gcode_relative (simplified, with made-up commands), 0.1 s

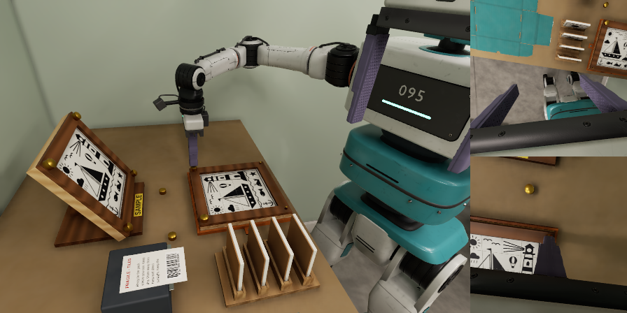R 434 -399 923, 0 0 -100, -30 -95 0, 0. L 358 105 1237, 0 0 -100, 0 -100 0, 128. Base. Camera 708 259 1391, -46 -71 -53, -85 52 5

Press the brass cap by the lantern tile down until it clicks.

T1 G91 G1 X0.0 Y0.0 Z-4.1
